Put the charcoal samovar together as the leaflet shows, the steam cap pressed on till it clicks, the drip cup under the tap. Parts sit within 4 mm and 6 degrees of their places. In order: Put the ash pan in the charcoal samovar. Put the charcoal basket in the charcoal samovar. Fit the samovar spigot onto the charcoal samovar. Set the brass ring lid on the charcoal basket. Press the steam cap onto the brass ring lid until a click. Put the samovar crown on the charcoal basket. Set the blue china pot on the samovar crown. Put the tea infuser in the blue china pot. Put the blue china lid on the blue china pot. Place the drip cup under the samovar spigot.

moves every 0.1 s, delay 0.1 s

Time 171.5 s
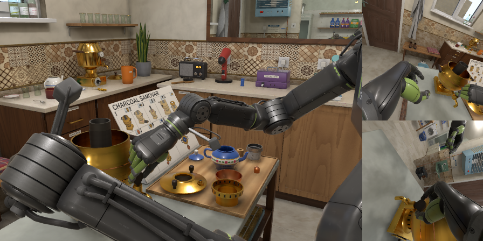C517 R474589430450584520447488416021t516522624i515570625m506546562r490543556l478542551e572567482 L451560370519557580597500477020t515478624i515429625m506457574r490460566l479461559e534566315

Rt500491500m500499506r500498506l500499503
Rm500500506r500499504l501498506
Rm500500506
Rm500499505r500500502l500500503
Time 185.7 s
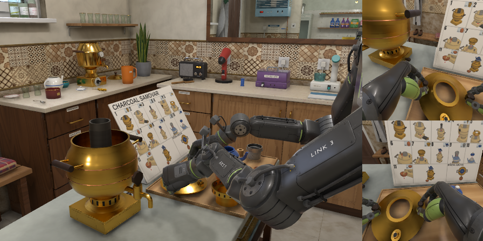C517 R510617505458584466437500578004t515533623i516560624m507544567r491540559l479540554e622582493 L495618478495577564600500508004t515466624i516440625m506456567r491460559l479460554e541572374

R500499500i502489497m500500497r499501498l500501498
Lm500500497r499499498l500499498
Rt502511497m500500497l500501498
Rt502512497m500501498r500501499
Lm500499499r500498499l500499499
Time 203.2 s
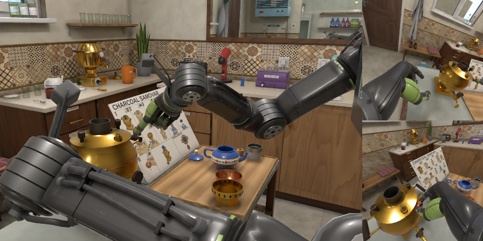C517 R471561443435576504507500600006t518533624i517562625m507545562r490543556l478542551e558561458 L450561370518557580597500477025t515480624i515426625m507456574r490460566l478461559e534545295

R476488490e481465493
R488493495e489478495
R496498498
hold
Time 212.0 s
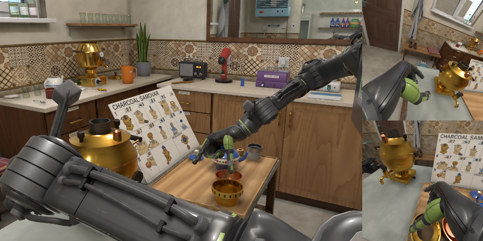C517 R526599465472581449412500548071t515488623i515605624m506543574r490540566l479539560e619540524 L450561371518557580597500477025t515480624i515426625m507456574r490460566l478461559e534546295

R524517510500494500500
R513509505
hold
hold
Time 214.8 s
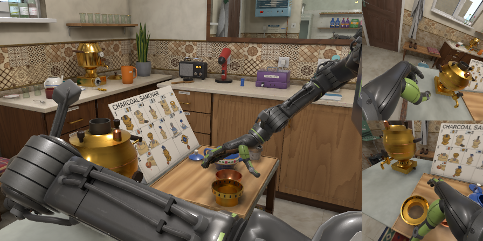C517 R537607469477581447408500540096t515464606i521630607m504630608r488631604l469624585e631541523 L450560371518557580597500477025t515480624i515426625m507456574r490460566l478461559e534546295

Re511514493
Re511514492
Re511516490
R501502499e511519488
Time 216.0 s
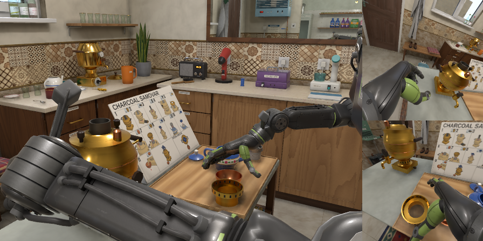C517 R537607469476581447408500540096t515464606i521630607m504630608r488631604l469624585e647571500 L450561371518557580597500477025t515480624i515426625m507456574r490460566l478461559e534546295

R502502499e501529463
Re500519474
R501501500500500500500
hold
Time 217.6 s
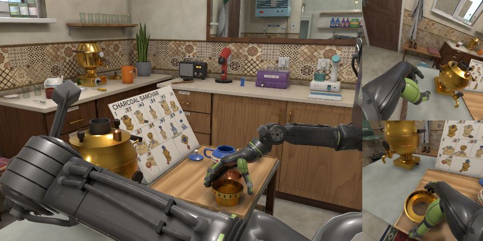C517 R535616465476580446408499539096t515479618i521611621m504613622r488614618l473608600e646582485 L450561371518557580597500477025t515480624i515426625m507456574r490460566l478461559e534546295

Rt500510504i500496502m500498500
Rt500502501i500502499m500501500
Rt500506502i500497501m500497502r500493504l499497502
Rt500501502i500498502m500497503r500494503l499493504
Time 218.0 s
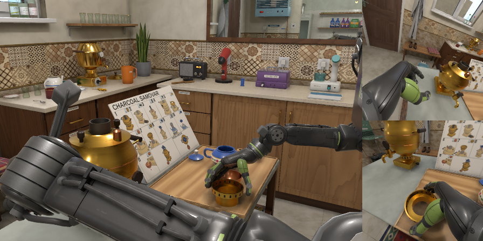C517 R535616465476580446408499539096t515484620i521611621m504612622r488612619l473607601e646582485 L450561371518557580597500477025t515480624i515426625m507456574r490460566l478461559e534546295

Ri500498502m500496503r500494503
Rt500502501i500497502m500496502r500494501l500495503
Rt500506502i500494502m500495501l500494503
Rm500495501r500495500
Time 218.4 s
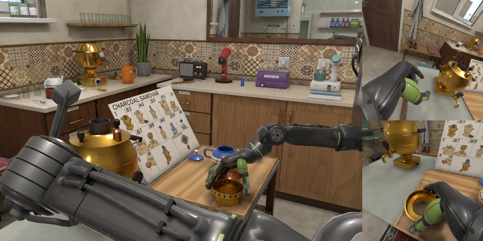C517 R535616465476580446408499540096t515487623i521608623m504607625r488604622l473597606e646582485 L450561371518557580597500477025t515480624i515426625m507456574r490460566l478461559e534546295

Rt500503501i500499501r500495500
Ri500503499m500494500r500495500l500496502
Rt500497499r500495500l500496501
Rm500495500r500495500l500496501
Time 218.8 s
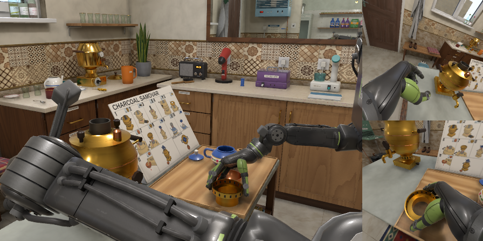C517 R535616465476580446408499539096t515490624i521607623m504600625r488597622l473590609e646582485 L450561371518557580597500477025t515480624i515426625m507456574r490460566l478461559e534546295

Rm500495500r500495500l500494500
Rm500495500r500495500l500494500
Rt500510502i500498500m500499500r499504500l499505499
Rt500522504i500493502m500498500l499514497
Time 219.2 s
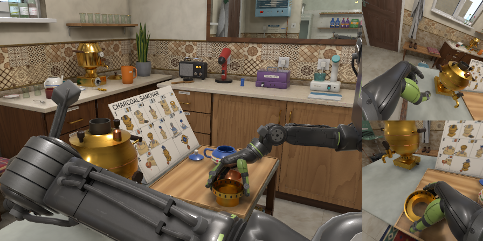C517 R535616465476580446408499539096t515489623i521607623m504596625r488593622l473586609e646582485 L450561371519557580597500477025t515480624i515426625m507456574r490460566l478461559e534546295

Rt501531503i500487503m500494500l499511497
Rt501529502i500486504m500488500r500501500l500506498
Ri499485504m501484499r500499500l500501500
Rt500527499i499483504m501484499r500497500l500498501
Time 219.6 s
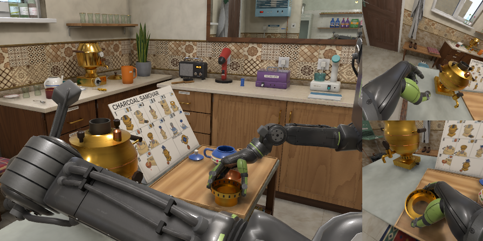C517 R535616465476580446408499540088t515498625i522604625m503597625r487597622l472598606e646582485 L450561371518557580597500477025t515480624i515426625m507456574r490460566l478461559e534546295

hold
Rt500528500i498483504
R501501500
R501499500
R501488500
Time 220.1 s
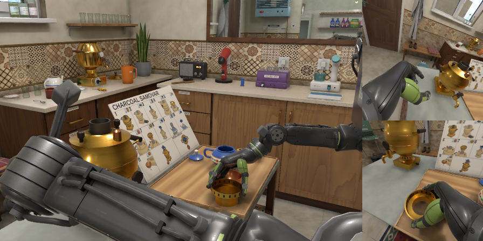C517 R535616465475580446408499540088t515497624i522604625m503596625r487595622l472596607e646582485 L450561371519557580597500477025t515480624i515426625m507456574r490460566l478461559e534546295

R499474500500501500500
R489462499500503500500t502530500i497485503m503487499
R478456496500504500500
R470456494500504500500
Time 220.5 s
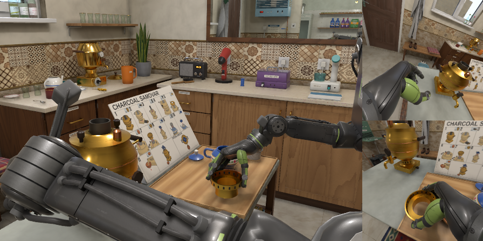C517 R532604465474580446409499542088t514496624i522603625m503595625r487595622l472596607e640584486 L451561371518557580597500477025t515480624i515426625m507456574r490460566l478461559e534546295

R467459493500504500500
R465460493500504500500
R465460493500504500500
R465459494500504500500
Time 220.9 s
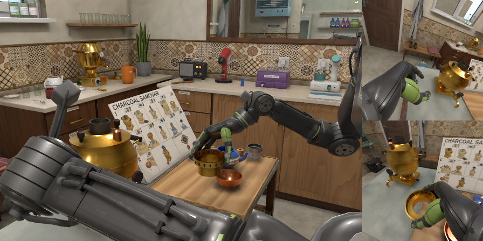C517 R517586462471581448412499547087t515497624i522603625m503595625r487595622l472596607e617585486 L450561371519557580597500477025t515480624i515426625m507456574r490460566l478461559e534546295

R466460493500504501500
R466460493500504501500
R464460493500504500500i496485503
R463462493500504500500
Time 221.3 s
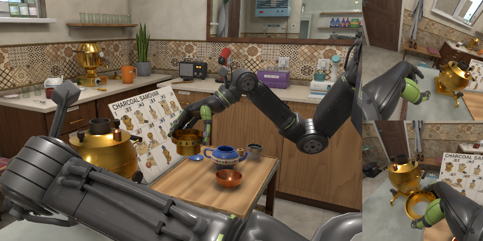C517 R502569459468581450415499553087t515497624i522603625m503595625r487595622l472596607e592580484 L450561371518557580597500477025t515480624i515426625m507456574r490460566l478461559e534546295

R462465493500504501500
R460466492500504501500e453470494
R459468492500504500500e457463500
R457471493500505500500e461457506
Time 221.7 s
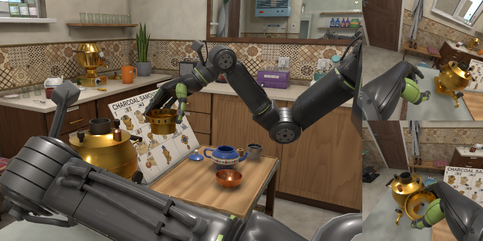C517 R486555455466581452418499557087t515497624i521603625m503595625r487595622l472596607e577572482 L450561370519557580597500477025t515480624i515426625m507456574r490460566l478461559e534546295

R456473493500505501500e465453508
R456474492500504501500t501529500i496485503m504487499e468450506
R455474492499504501500e470448500
R455478493499505501500e471454487
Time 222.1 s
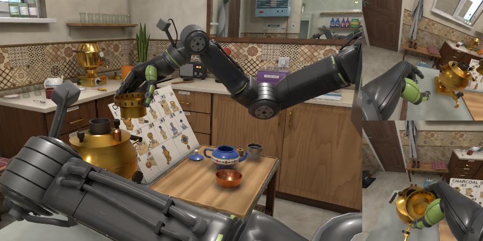C517 R464542451463581454422499562088t515497624i521603625m503595625r487595622l472596607e558546484 L450561371518557580597500477025t515480624i515426625m507456574r490460566l478461559e534546295

R458485493500506501500e474463476
R470502494500505501500
R484516497500503501500
R495521501500502501500
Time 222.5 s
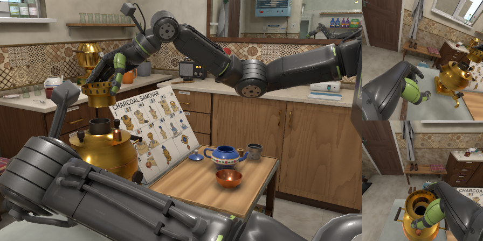C517 R449537448460581457426499567088t515497624i521603625m503595625r487595622l472596607e551537477 L450561370519557580597500477025t515480624i515426625m507456574r490460566l478461559e534546295

R501515502
R503508501500501501500
hold
hold
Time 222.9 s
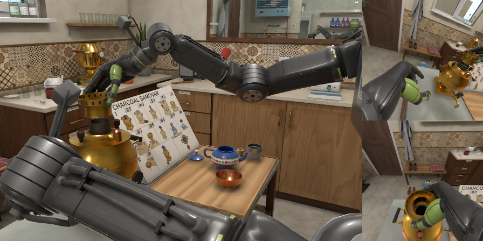C517 R447544448458580458427499569088t515497624i521603625m503595625r487595622l472596607e552540476 L450561371519557580597500477025t515480624i515426625m507456574r490460566l478461559e534546295

Rt500529501i495486503m504487500
hold
hold
hold
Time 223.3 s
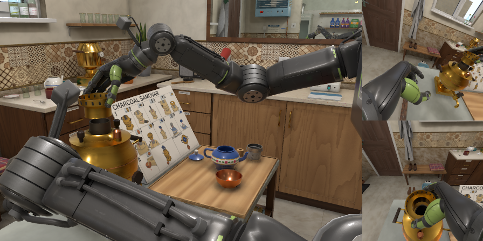C517 R447544448458580458427499569088t515496624i520604625m503595626r487595622l472596607e552540476 L450561370519557580597500477025t515480624i515426625m507456574r490460566l478461559e534546295

hold
hold
hold
R502499502
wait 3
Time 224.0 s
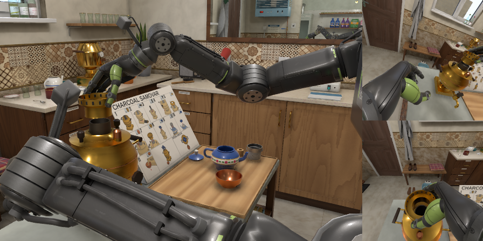C517 R447544448459581458427499569088t515496624i520604625m503595626r487595622l472596607e552540476 L450561371519557580597500477025t515480624i515426625m507456574r490460566l478461559e534546295

R503506501t499530500m505487499
R504511501500500501500
R503513502
R502509501500500501500
R502509500500500501500
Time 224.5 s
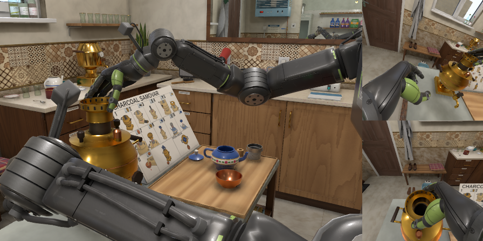C517 R448547448458580458427498569088t514496624i520604625m503596626r487595622l472596607e553543476 L450561370519557580597500477025t515480624i515426625m507456574r490460566l478461559e534546295

R502510500
R501510501
R501509501
R502510501
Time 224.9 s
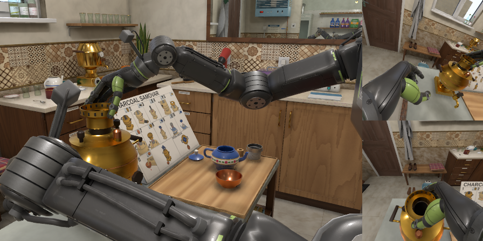C517 R448551448457580458427497569088t514496624i520604625m503596626r487595622l472596607e554545476 L450561370519557580597500477025t515480624i515426625m507456574r490460566l478461559e534546295

R502509501
R502505501
hold
Rt501529501
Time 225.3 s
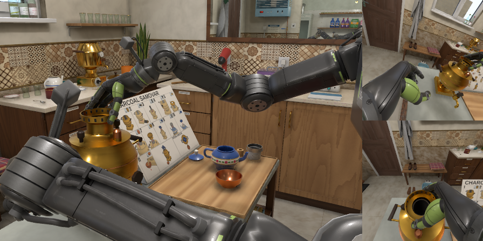C517 R448554448457580458427497569088t514496624i521604625m504596626r487595622l472596607e555547476 L450561370519557580597500477025t515480624i515426625m507456574r490460566l478461559e534546295

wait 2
R502502501t500515502i498492502m502493500
Rt499500500i499500500m499500500
Rt500498500i500502499m500502500r500502500l500502499
Rt499497500i499504498m500504500r500505500l500504498
Rt500491498i499509495m501513498r500515498l500510494
Rt500482492i499524483m501524490r500521493l499520487
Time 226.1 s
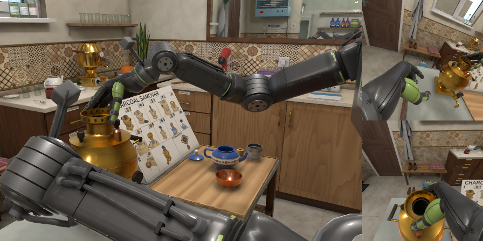C517 R448554448457580458427497569096t514489623i522607624m503602626r487602621l473599605e555547476 L450561371519557580597500477025t515480624i515426625m507456574r490460566l478461559e534546295

Rt503472481i499527477m501522488r500526486l498522483
Rt501480486i500516485m500513491l498516487
Rt498492493i500502498m500509493
Rt498501500i500496505l499504496
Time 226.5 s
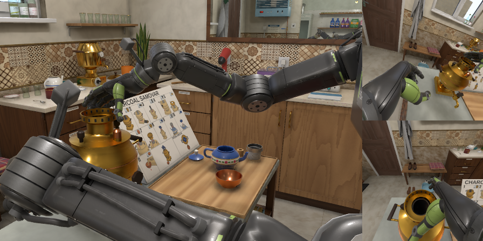C517 R448555448457580458427498569096t515465608i521631605m504624614r487627608l471620590e555547476 L450561371519557580597500477025t515480624i515426625m507456574r490460566l478461559e534546295

Rl499503496
Rt501501500
hold
Rt501500500
R503497502
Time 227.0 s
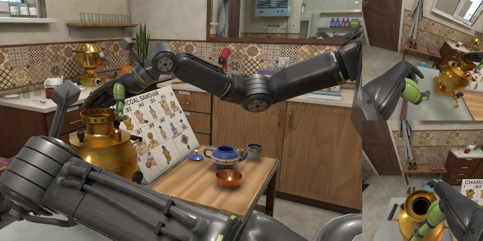C517 R448555448457580458427498569096t515466609i521627610m504628611r487628608l471620589e555547476 L450561370519557580597500477025t515480624i515426625m507456574r490460566l478461559e534546295

R505492504
R507489507
R509488508
R515492512500497500500
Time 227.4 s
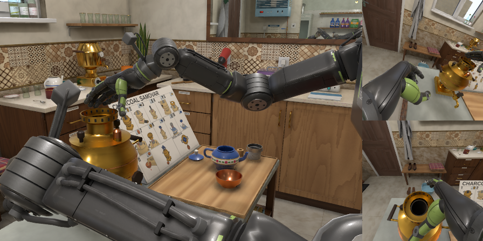C517 R450551450457580458427497569096t515467609i521627610m504628611r487628608l471620589e556547478 L450561370519557580597500477025t515480624i515426625m507456574r490460566l478461559e534546295

R524498520501490500500e516504527
R532505528502485500500e526509536
R537509531502482501500e531510537
R539511531502481500500
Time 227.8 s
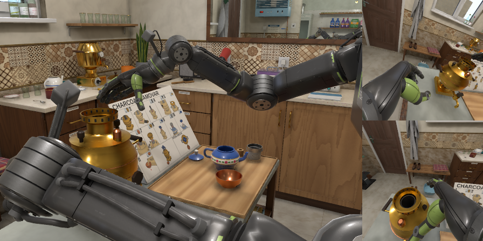C517 R462552460466581453416495554096t515467609i521627610m504628611r487628608l471620589e566551492 L450561371519557580597500477025t515480624i515426625m507456574r490460566l478461559e534546295

R539511531502481500500
R538511530502482500500
R538511530502482500500
R538511530502481500500
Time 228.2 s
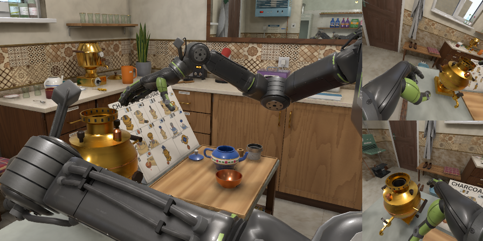C517 R477556472477583449406494532096t515467609i521627610m504628611r487628608l471620589e577553502 L450561371518557580597500477025t515480624i515426625m507456574r490460566l478461559e534545295

R538512530501481500500
R538515530501481500500
R537517529502482500500
R535519527502482500500
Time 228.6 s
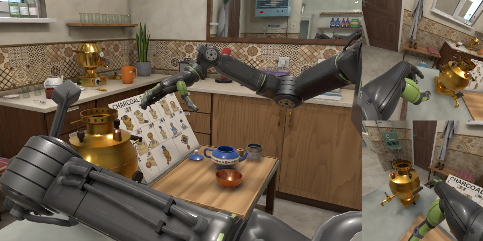C517 R495563486493585447400493502096t515467609i521627610m504628611r487628608l471620589e593553512 L450561371519557580597500477025t515480624i515426625m507456574r490460566l478461559e534546295

R534521526502481500500
R534524526503481501500
R534526525503481500500
R533527525502482500500
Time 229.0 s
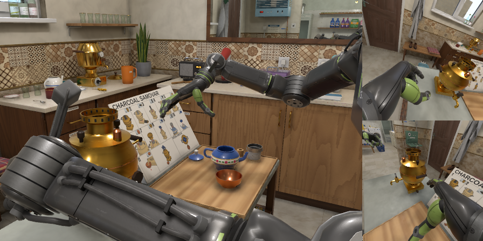C517 R509573498507587451404493474096t515467609i521627610m504628611r487628608l471620589e600554515 L450561371518557580597500477025t515480624i515426625m507456574r490460566l478461559e534546295

R533527524502482500500
R533528524503481500500
R533528524503481500500
R532527523503482500500
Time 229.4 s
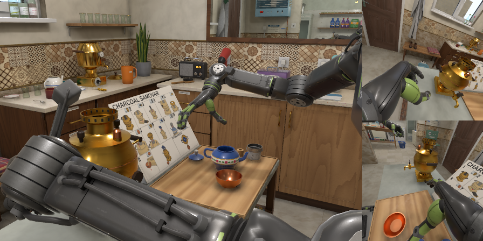C517 R524585509520588457414494449096t515467609i521627610m504628611r487628608l471620589e602553516 L450561371518557580597500477025t515480624i515426625m507456574r490460566l478461559e534546295

R532527523503482500500
R530526521503482500500
R527524519502481500500
R524523516502483500500
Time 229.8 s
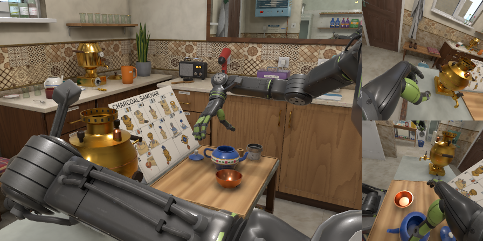C517 R536596519530590467431496428096t515467609i521627610m504628611r487628608l471620589e600552516 L450561371518557580597500477025t515480624i515426625m507456574r490460566l478461559e534546295

R521522514502487500500
R515521510502491500500
R507518504502494500500
R502512500501496500500
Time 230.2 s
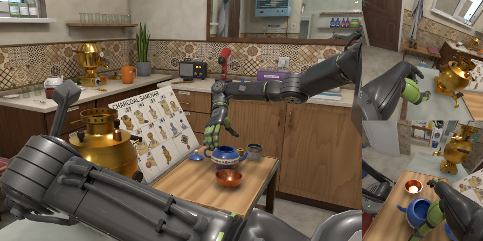C517 R542604524534590473442498419096t515467609i521627610m504628611r487628608l471620589e597551515 L450561371518557580597500477025t515480624i515426625m507456574r490460566l478461559e534546295

R501505499
hold
hold
hold
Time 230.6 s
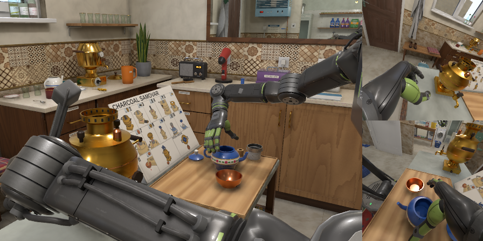C517 R543606524535590475444498417096t515467609i521627610m504628611r487628608l471620589e595551514 L450561371518557580597500477025t515480624i515426625m507456574r490460566l478461559e534546295

hold
hold
hold
R500501499
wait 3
R500506500501499501500t500505504i500494505m500494504r500494505l501494505
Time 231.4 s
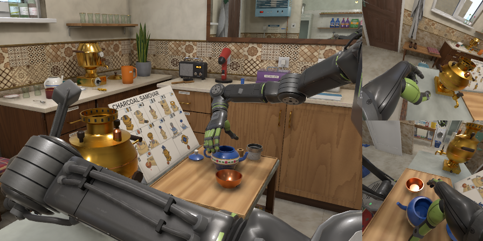C517 R542606524534590475444498417096t515467609i521627610m504628611r487628608l471620589e594551514 L450561371518557580597500477025t515480624i515426625m507456574r490460566l478461559e534546295

R500512500
R500516500501499501500i500493505m500495504r500494504
R500516500t500502502i501494504m500495504r500494504
R501515500500500501500t500502501m500495504
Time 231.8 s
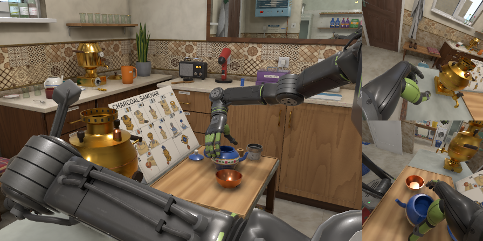C517 R542611524534591476445499416096t515472613i521619616m504621616r487620613l472612597e591552512 L450561371518557580597500477025t515480624i515426625m507456574r490460566l478461559e534546295

R501514499t500502502
R501513499t500504502
R501511499t500502501i500498501m500499500
R501507499t500506503i499496502m500498501
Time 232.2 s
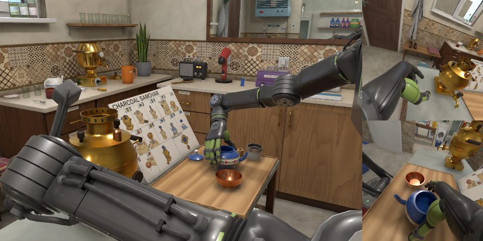C517 R542616524533591476445498417096t515475616i521617617m504617619r487618615l472612597e589552510 L450561371518557580597500477025t515480624i515426625m507456574r490460566l478461559e534546295

Rt500501501i499500500m500501500
Ri500502499
Rm500501499
Rt500502502i500496503m500494504r500495503l499492506
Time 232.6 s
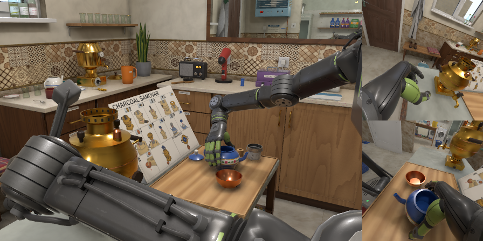C517 R542617524533591476445498417096t515477617i521616618m504618619r487618615l472612597e587552510 L450561371518557580597500477025t515480624i515426625m507456574r490460566l478461559e534546295

Rt500505502m500494503l500490507
Rt500505502i500494503m500495503r500495503
Rt500503502i500493504m500495503r500495503l500496502
Rm500495503r500496503l500496502
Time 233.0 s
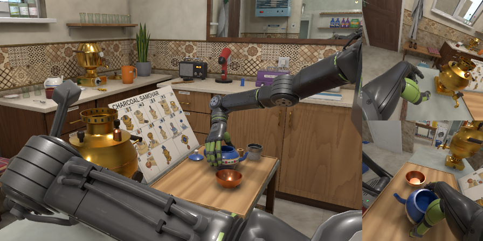C517 R542617524533591476445498417096t515482619i521611621m504611622r487612619l472602603e587552510 L450561371518557580597500477025t515480624i515426625m507456574r490460566l478461559e534546295

Rt500502501i500494503m500495502r500495502l499500500
Rt500506503i500498501m500494501r500495501l500502499
Rm500495500r500495501l500502499
Rt500502501m500494500r500494500
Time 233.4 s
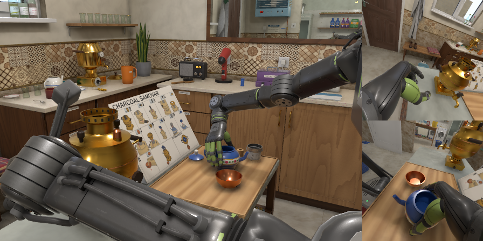C517 R542617524533591476445498417096t515483621i521609623m504603625r487605621l472602603e587552510 L450561371518557580597500477025t515480624i515426625m507456574r490460566l478461559e534546295

Rt500501499m500495500r500494500
Rt500502500i500497501m500499500l500503498
Rt500517505i500490504m500497501
Rt500531507i499484505m500493501l500502499
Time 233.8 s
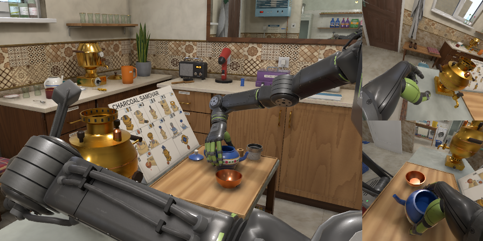C517 R542617524533591476445498417096t515485621i521607624m504601625r487599621l472604602e587552510 L450561371518557580597500477025t515480624i515426625m507456574r490460566l478461559e534546295

Rt501542505i499479505m500489501
Rt501541504i499477505m500488500r500494501
Rm500487500l500498501
Rt500538503i499475505m500486500r501493501
hold
Rm501486500r501495501l500501499
